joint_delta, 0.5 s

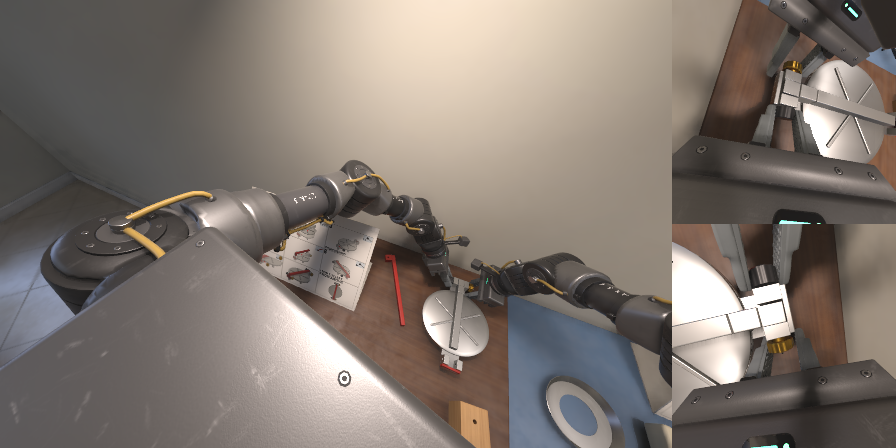R joints 76 11 -125 56 -35 14 -139, 615 -122 21, 7 28 -96, 96 23 13, 30. L joints 71 2 -118 50 -22 25 -100, 593 -48 49, -1 -64 -77, -95 -23 21, 25. Torso joints 909. Base. Camera 110 48 749, 49 38 -78, 62 -79 0

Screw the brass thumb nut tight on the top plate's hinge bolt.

R533534513587485463522499 L500502501503502498499475 B500500500
